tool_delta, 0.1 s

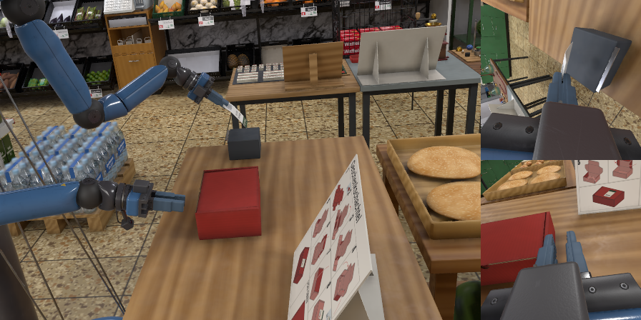R -210 602 1127, 98 21 -2, -2 0 -100, 18. L -109 545 1720, 76 64 -5, -64 77 4, 0. Base. Camera 1538, -4 41 91, 100 10 0

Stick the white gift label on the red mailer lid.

R500500500 L500498499500500500499 B500500500
